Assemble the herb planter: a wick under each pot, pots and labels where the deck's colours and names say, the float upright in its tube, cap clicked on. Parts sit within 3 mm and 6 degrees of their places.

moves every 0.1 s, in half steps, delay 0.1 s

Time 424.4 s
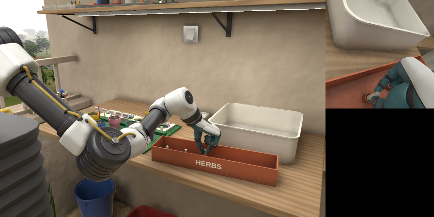C519 R536608450500600502596500528000t515536624i516556625m507545563r490542556l478541551e464570377

hold
hold
hold
Rt501507498i501494498r500501500
Rt500502499i500498499
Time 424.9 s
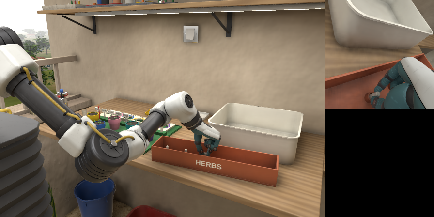C519 R536611450500600502596500528000t515536624i516556625m507545563r490542556l478541551e463572378

Rt500499500i500501500r500499500
Rt500497500i500503500r500499500
Rt500495500i499505500
Rt500494500i499506500m500498503r500500503l500499501
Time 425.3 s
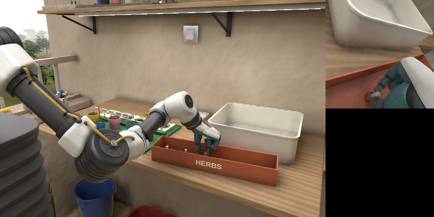C519 R536611450500600502596500528002t515534624i516558625m507545563r490542556l478541551e463572378

Rt500497500m500499504r500499504l501498505
Rm500499508r500499508
hold
Rm500500503l500500502
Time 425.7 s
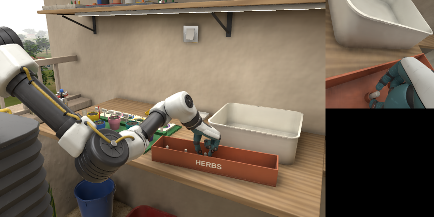C519 R536611450500600502596500528009t515530624i515564626m507543568r491541561l479540555e463572378

Rm500500502r500500502l500500502
Rm499500502
Rl500500502
Rm500500502
R497486500
R497466500
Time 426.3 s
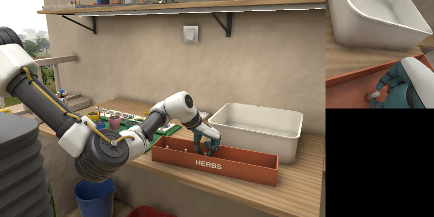C519 R536611450500600502596500528009t515530624i515564626m506543573r491540565l478539559e463572378

R488452506500498500500
R470450518500494500500
R444458534500490500500
R420466551500486500500
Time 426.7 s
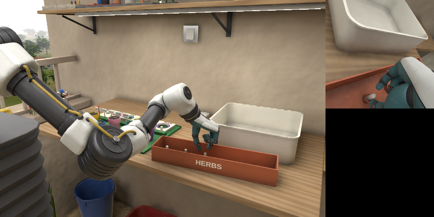C519 R534604452500600502596500529009t515530624i515564626m507543574r491540565l478539559e466569377

R404476562500482500500
R400484568498478499500
R403488573497476500500t500499500i500501500
R409490580499474502500
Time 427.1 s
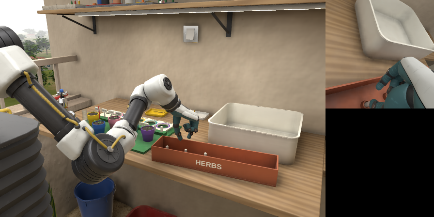C519 R516599463500600501591499541009t515530624i515564626m507543574r491540565l478539559e458578385

R420490588500472500500
R433490597500472500500t500499500
R446488606498474499500
R460490611498474499500
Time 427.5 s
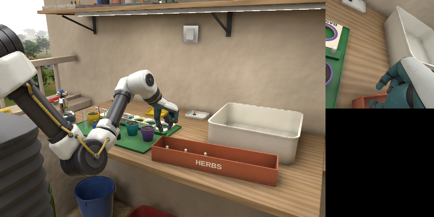C519 R500597480500600501582500557010t515529624i515565626m507543574r491540565l478539559e443588407

R469494616500474500500
R475500615500476500500
R478512607500480500500
R479526591501486498500
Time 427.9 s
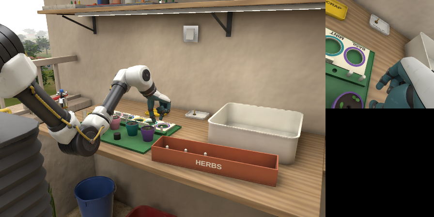C519 R493596503500600500571501571011t515528624i515565626m507543574r491540565l478539559e434585430

R486534561501490498500
R491534530
R497524508503496500500
R498510499
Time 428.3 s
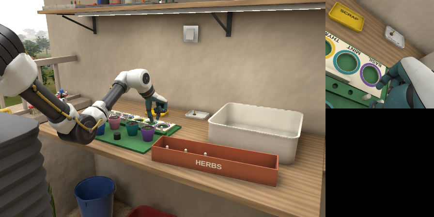C519 R490603518500600499565501576011t515528624i515565626m507543574r491540565l478539559e430581439

hold
hold
hold
R497510500
R497524500498502499500
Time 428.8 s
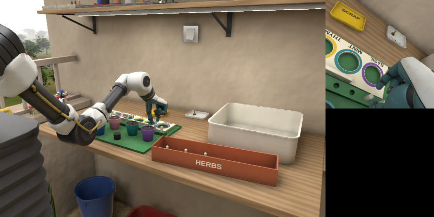C519 R491605518500600500564500577011t515528624i515565626m507543574r491540565l478539559e430581438

R497528498
R497522498t500505500i500495500
R498512499
R497504500t500505500i500494500
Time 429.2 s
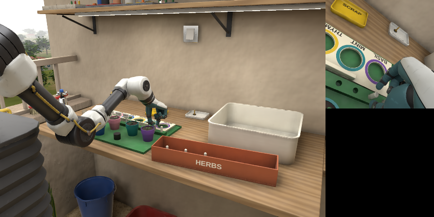C519 R491610518500600500565500576010t515529624i515564626m507543574r491540565l478539559e429582437

R497498500t500504500i501494500
Rt500504500i501494500
Rt500504500i501494500
Rt500501499i500497499
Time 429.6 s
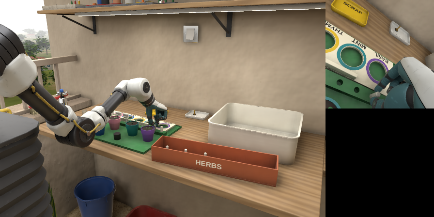C519 R491611518500600500565500576001t515534625i516557626m507543574r491540565l478539559e429582437

Rt501506498i501493497m500500499r500500499l501500499
Rt501509497i501491496m500500497r500500497l501500497
hold
R497488498t501509497m500500497r499500497
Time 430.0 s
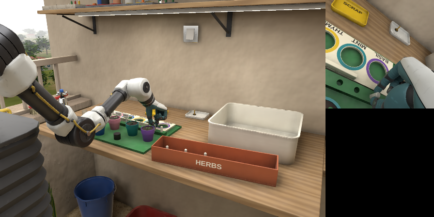C519 R491611518500600500565500576000t515535624i516555625m507543573r491540564l479539558e429582437

R497474498m500500497r499500497l500500498
R498456496m500500497l500500498
R501438491500502500500m500500497r500500497l500501498
R509430470500506500500
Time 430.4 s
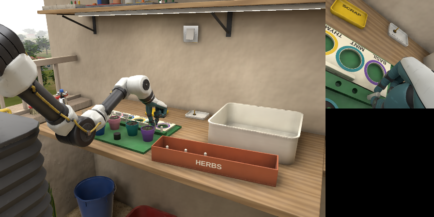C519 R490607518500600500565500576000t515535624i516556625m507543569r490540561l479540555e429582438

R519434440500510500500m500500497r500501497l500501498
R527448411500512500500
R534464394500514500500m500500497r500501498l500501498
R539476388499518502500
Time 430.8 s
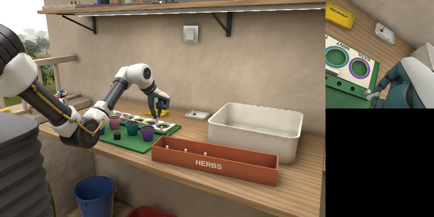C519 R494595507500600500569500572000t515535624i516556625m507544566r490541558l478541553e435583433

R540484389499520502500
R545488392500520500500m500501499r500501499l500500499
R554490394500520500500
R564490401499522502500
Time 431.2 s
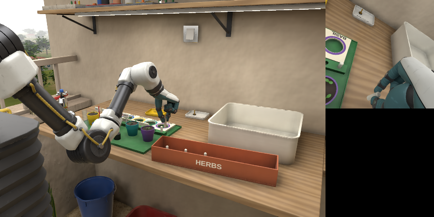C519 R503592484500600500578500563000t515535624i516556625m507544564r490541557l478542551e447585412

R574488408499522502500
R582488416500522500500
R590490422500522500500
R597492429498522499500
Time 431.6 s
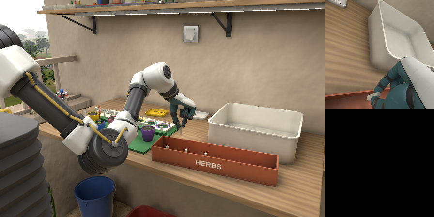C519 R518590465499600500587501550000t515535624i516556625m507545563r490542556l478541551e463574387

R599492433498520499500
R597502439500518500500
R595518440501518498500
R580538449501516498500
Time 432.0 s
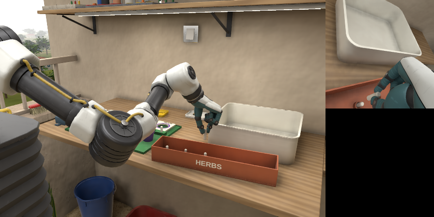C519 R539590452499600499593501537000t515535624i516556625m507545563r490542556l478541551e473560376

R560556461500512497500
R535560478498508499500
R511550491498504499500
R501528498
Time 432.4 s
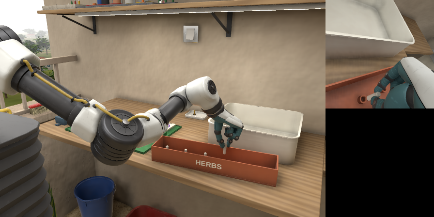C519 R552600443499600500596501529000t515535624i516556625m507545563r490542556l478541551e472561378

R497512500
hold
hold
R496496499500502500500
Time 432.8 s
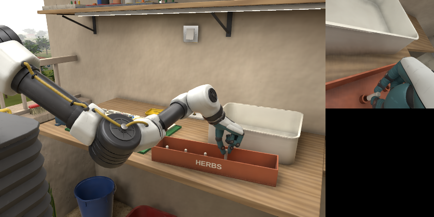C519 R553604443499600500596501528000t515535624i516556625m507545563r490542556l478541551e471564380

hold
hold
R499506502500500497500
R499514502501498496500
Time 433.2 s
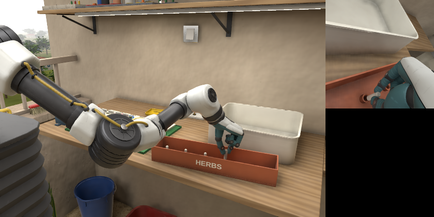C519 R552604443499600500596501527000t515535624i516556625m507545563r490542556l478541551e471564380

R497520500
R497520500
R497520500
R497516500
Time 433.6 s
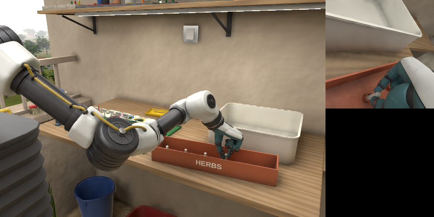C519 R553609443501600500596499528000t515535624i516556625m507545563r490542556l478541551e469566380

hold
R497500500
hold
hold
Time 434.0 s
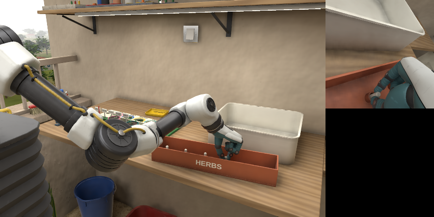C519 R553611443501600500596499528000t515535624i516556625m507545563r490542556l478541551e468567381

Rt501504499i501496499
Rt501500500i500499500
Rt500498500i500502500
Rt500496500i499504500
Rt500494500i499507499m500500502r500499502l500499501
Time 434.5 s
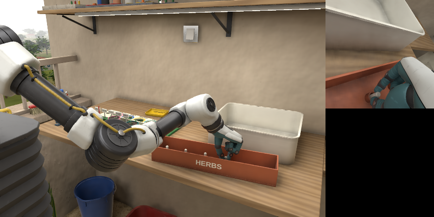C519 R553611443501600500596499528002t515534624i516557626m507545563r490542556l478541551e468567381

Rm500499505r500497503l501497503
Rt500499500m500499504r500499506l501498505
Rm499499507
Rt500501500r500499503
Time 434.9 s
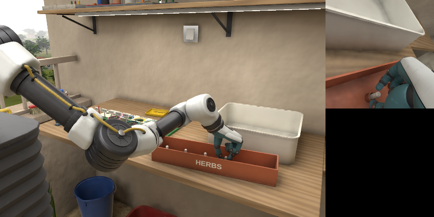C519 R553611443501600500596499528009t515529624i515563625m507544567r490540560l478539554e468567381

Rm500500505r500500502l500500502
Rm500500502r500500502
Rm500501502r500501503
Rr500500502l501500502
R498494499r500500502
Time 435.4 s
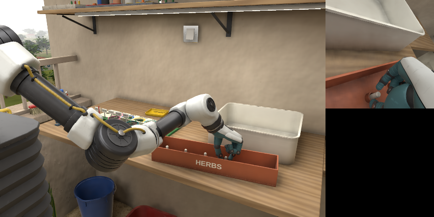C519 R553611443501600500596499528009t515530624i515564625m506543573r490540565l478539557e468567381

R498476499
R494454501l500500501
R487426508500496500500
R478410516500492500500
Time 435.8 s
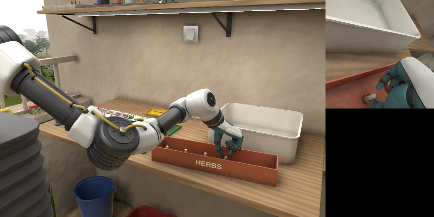C519 R552605443501600500596499528009t515530624i515564625m506544574r490540566l479539559e470565380

R458410534500490500500
R440426550500488500500
R423446566499484502500
R418464574499482502500t500498500i500501500
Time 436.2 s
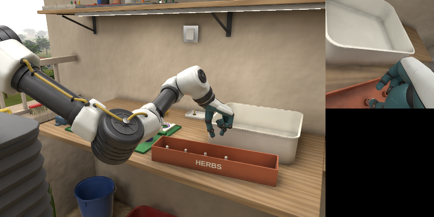C519 R543589451502600500593498536009t515530624i515564625m506544574r490540566l479539559e473560378

R415478577500480500500
R417486578500480500500t500499500
R419488582499480502500
R424488586499480502500
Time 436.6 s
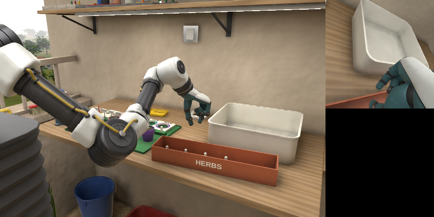C519 R527586466501600500588499548011t515528624i515565625m506544574r490540566l479539559e467570390

R428488591500478500500
R434488593500478500500
R437488598500478500500
R443490597500480500500
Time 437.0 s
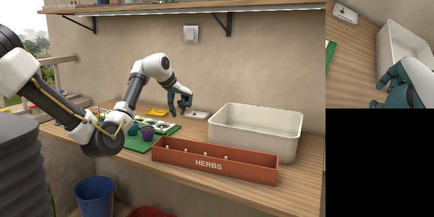C519 R513584485501600500580500561011t515528624i515565625m506544574r490540566l479539559e456578412

R445502598500482500500
R450516594500482500500
R455542583502484501500
R466564564502486501500
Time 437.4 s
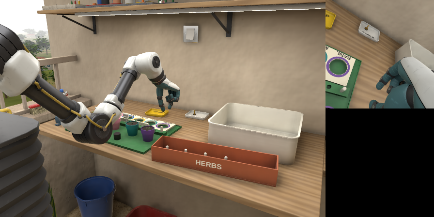C519 R502586505501600499571500571011t515528624i515565625m506544574r490540566l479539559e444578433

R475578541500488500500
R485574521501492498500
R493556507501494498500
R496538502
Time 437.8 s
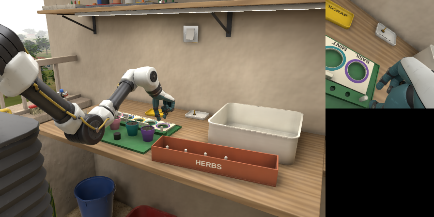C519 R498601513500600500565500576011t515528624i515565625m506544574r490540566l479539559e437580436

R497516500
hold
hold
hold
R496508499
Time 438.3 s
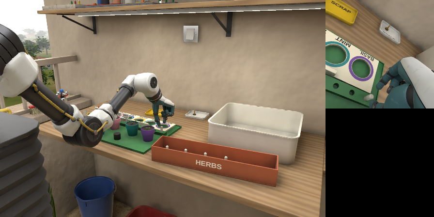C519 R498605513500600500565500576011t515528624i515565625m506544574r490540566l479539559e436581435

R496522499
R497526498
R498520499t500504500i500497500
R498512499502498501500
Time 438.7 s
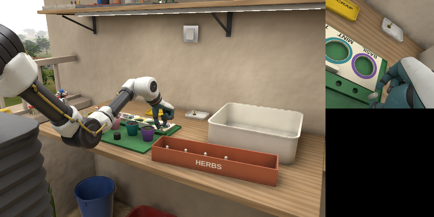C519 R498609513500600500565500576011t515528624i515565625m506544574r490540566l479539559e435582434

R497504500t500504500i500497500
R498498499500500500500t500504500i500497500
Ri500497500
Rt500503500i500496500
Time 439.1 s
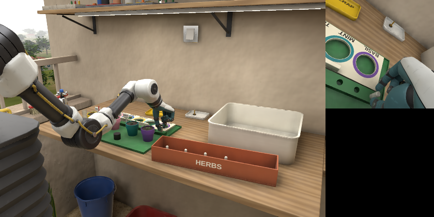C519 R498611513500600500564500577004t515534624i515561625m506544574r490540566l479539559e435582433

Rt500503500i500496500
Rt500504500i500496500
Rt500499500i500499500
Rt501504499i501496499m500500499r500500499l500500499
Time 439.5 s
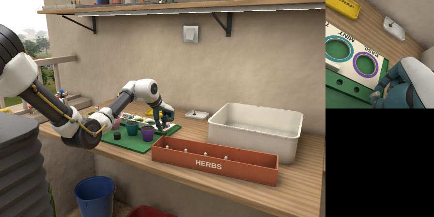C519 R498611513500600500564500577000t515536625i516558626m506544574r490540566l479539559e435582433

Rt501508497i501492497m500500497r500500497l501500497
Ri501493497
Rt500509497i501492497m500500497r500500497l501501497
Rm500500497r500500497l501500497
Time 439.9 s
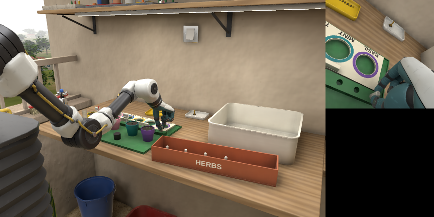C519 R498611513500600500564500577000t515537624i516557625m506544572r490540563l479539557e435582433

Rt501508498m500500497r500500497l500500498
Rm500500497r500500497l500500498
hold
R497494500m500500497r500501497l500501498
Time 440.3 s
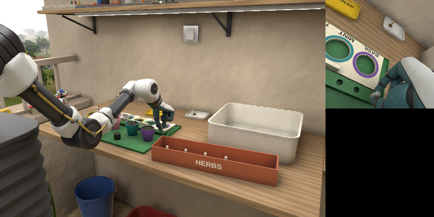C519 R498611513500600500564500577000t515537624i516557625m506544568r491540560l479539554e435582433

R497484500
R496468499
R497446498m500500497r499501498l500501499
R499426494500502500500
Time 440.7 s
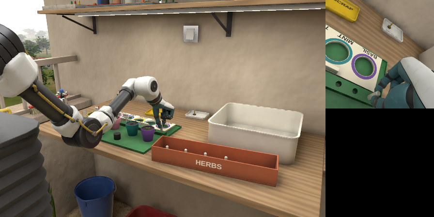C519 R498607513500600500564500577000t515537624i516557625m506544566r491541558l479540552e435582434

R504408483500504500500
R510400468500506500500
R522410445500508500500m500501499r500502499l500501499
R529430425500510500500
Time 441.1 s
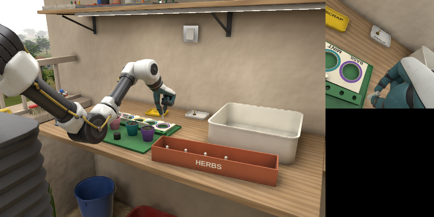C519 R500589509500600501567500574000t515537624i516557625m507544563r490542556l478541551e439579435

R536456408500510500500
R541478399499510502500
R546494395499512502500
R549502397500512500500
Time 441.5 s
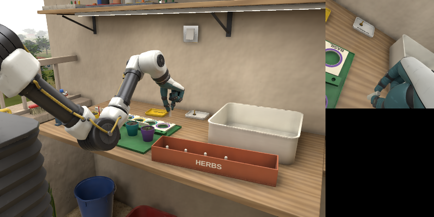C519 R508582490500600500572500569000t515537624i516557625m507545563r490543556l478542551e451579422

R553506402500512500500
R560506405500512500500
R568504411500512500500
R575504416500514500500
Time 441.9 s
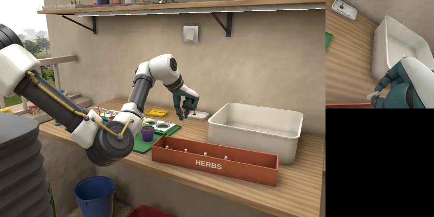C519 R520584470500600500578500563000t515537624i516557625m507545563r490543556l478542551e465573395

R582504423500514500500
R587504430500512500500
R593502436500512500500
R595504440500512500500
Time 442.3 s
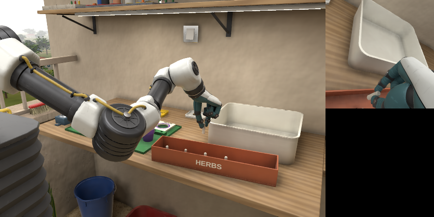C519 R537586455499600500583500556000t515537624i516557625m507545563r490543556l478542551e474556375

R595508443501512498500
R594514441500510497500
R590528444498510499500
R580544449500510500500
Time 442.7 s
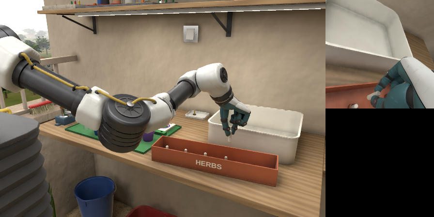C519 R557588443500600501587500549000t515537624i516557625m507545563r490543556l478542551e477551375

R558560463
R535564478500504497500
R514556490500504497500
R502538497
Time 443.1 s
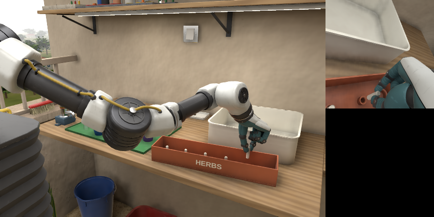C519 R569600436499600501589500545000t515537624i516557625m507545563r490543556l478542551e477555384

R497516498
R496504499498500499500
hold
hold
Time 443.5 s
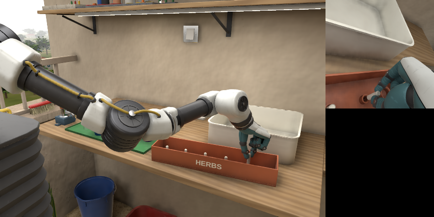C519 R569604436500600501590500544000t515537624i516557625m507545563r490543556l478542551e476558387

hold
hold
hold
R494494501
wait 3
R497504498501500498500t502508497i501493498
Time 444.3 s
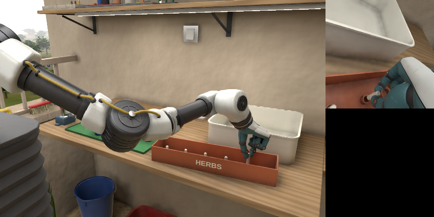C519 R569604436500600501590500544000t515537624i516557625m507545563r490543556l478542551e476558387

R495514497504500498500
R495520497
R497520498
R497518500
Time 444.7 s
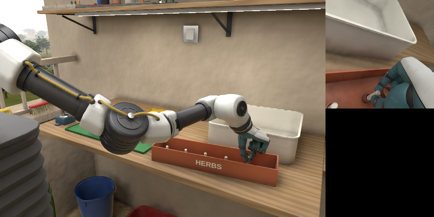C519 R569608436501600502590499544000t516537624i516558625m507545563r490543556l478542551e475559386

R496516502
R497508500
R496500499
hold
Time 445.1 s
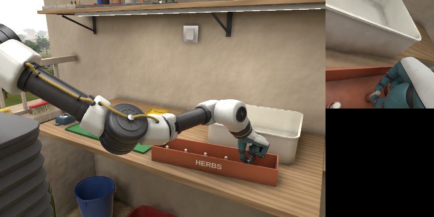C519 R569611436501600502590498544000t516537624i516558625m507545563r490543556l478542551e474560388

hold
hold
Rt501504499i501496499
Rt499500500i500499500
Rt500498500i500502500
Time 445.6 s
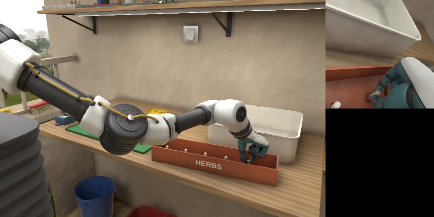C519 R569611436501600502590498544000t516537624i516558625m507545563r490543556l478542551e474560388

Rt500496500i499504500
Rt500496500i499504500
Rm500500501
Rt500497500i500502500m500501504r500499502l500499501
